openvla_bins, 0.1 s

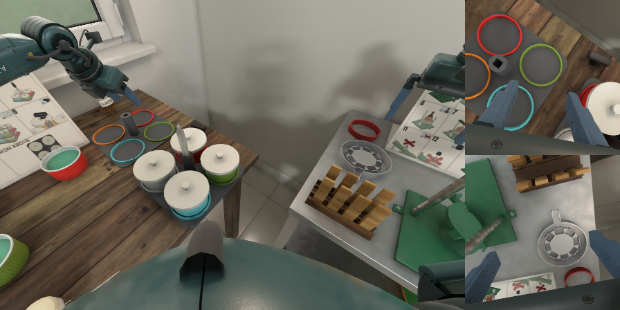R 390 -61 387, 0 68 74, -78 -46 42, 110. L -307 -161 550, 13 25 96, 96 20 -18, 58. Base. Camera 492, 0 -67 -74

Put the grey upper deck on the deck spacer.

128 128 128 128 128 128 255 114 126 140 124 114 113 135 128 128 128
